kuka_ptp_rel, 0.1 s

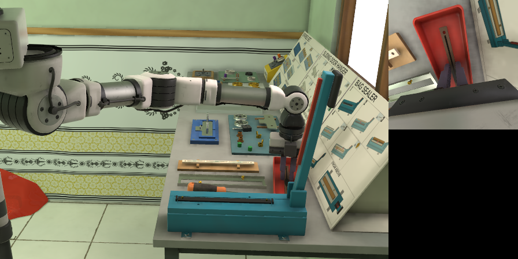R joints -41 82 91 57 96 85 -81, 885 148 837, 0 1 -100, 91 -41 0, 13. Torso joints 660. Base. Camera 311 -921 1423, 25 90 -36, 96 -27 1

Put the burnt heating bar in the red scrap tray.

PTP_REL {A1 -0.05, A2 0.05, A3 -0.02, A4 0.10, A5 -0.02, A6 0.04, A7 -0.04}
GRIP(24.2)
